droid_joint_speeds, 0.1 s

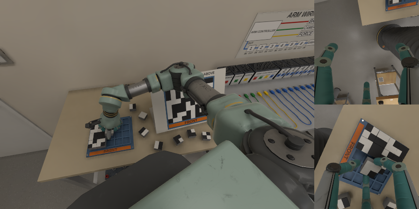R joints 73 22 -95 98 -129 75 -101, 482 4 83, 8 29 -95, 93 -37 -3, 40, tips 0 -25 145, 26 13 146, -26 13 146. L joints -8 127 15 117 -82 93 -87, 354 385 407, 0 0 -100, 0 -100 0, 142, tips 0 82 147, 71 -41 147, -71 -41 147. Torso joints 490. Base. Head -31 50. Camera 92 -38 671, 55 -33 -77, -52 -86 0

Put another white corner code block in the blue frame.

[-0.10, -0.03, -0.04, -0.13, -0.03, -0.11, -0.04, 0.83, 0.000, 0.000, 0.000, 0.000, 0.000, 0.000, 0.000, 0.000, 0.000, 0.00, 0.00, 0.00, 0.00, 0.00, 0.00, 0.00, 0.00, 0.000, 0.000, 0.000, 0.000, 0.000, 0.000, 0.000, 0.000, 0.000, 0.000, 0.000, 0.000, 0.00, 0.00, 0.00]
